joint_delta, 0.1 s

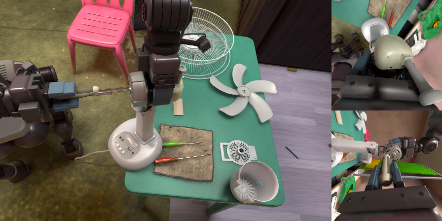R joints 88 8 -95 89 -47 -30 26, 468 334 1032, 22 97 -4, -25 9 96, 25. L joints 64 102 -71 104 104 -59 93, 531 515 1053, 20 -12 -97, 96 -20 22, 74. Torso joints 247. Camera 788 368 1447, -42 30 -86, 43 90 10

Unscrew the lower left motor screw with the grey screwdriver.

R412502583501548569644475 L500500501496516496492491
